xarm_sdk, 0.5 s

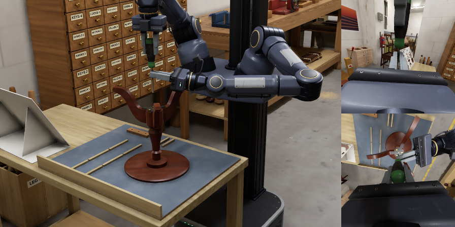R 547 2 464, -1 -1 -100, -28 96 0, 29. L 544 6 379, 46 -87 16, -89 -46 0, 5. Base. Camera 1725 1027 848, -72 -58 -37, -62 79 -3
right.set_servo_cartesian([546.9, 1.8, 463.6, -179.9, -0.8, -163.7])
right.set_gripper_position(223)
left.set_servo_cartesian([543.5, 6.2, 379.0, 1.2, -80.7, 116.4])
left.set_gripper_position(39)
base.move(0.0, 0.0, 0.0)

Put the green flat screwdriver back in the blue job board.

right.set_servo_cartesian([547.0, 1.5, 464.7, -180.0, -0.6, -163.7])
right.set_gripper_position(310)
left.set_servo_cartesian([543.2, 6.1, 378.7, 1.0, -80.7, 116.6])
left.set_gripper_position(0)
base.move(0.2, 0.1, 0.0)
